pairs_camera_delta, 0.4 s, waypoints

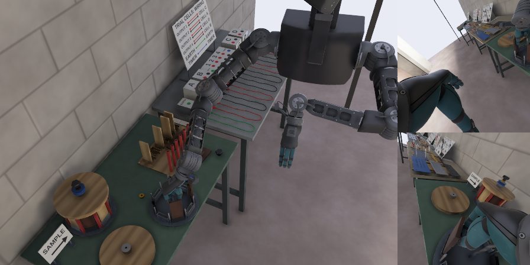R -106 302 1555, 13 80 59, -97 22 -10, 3, tips 15 32 125, 16 57 126, 6 44 68, -10 42 61. L 354 88 1482, 6 70 71, 32 -69 65, 96, tips 15 12 123, 21 -106 124, 4 -106 125, -13 -107 122. Base. Camera 1434, -6 -70 -71

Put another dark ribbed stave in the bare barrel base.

R: position x=+0 y=+0 z=+0 grip=+13 thumb thumb_x=+0 thumb_y=-6 thumb_z=+0 index index_x=-1 index_y=+11 index_z=-1 middle middle_x=+0 middle_y=+0 middle_z=+2 ring ring_x=+0 ring_y=-1 ring_z=+4 | L: position x=+0 y=+0 z=+0 | base forward=+0 left=+0 turn_left=+0.0
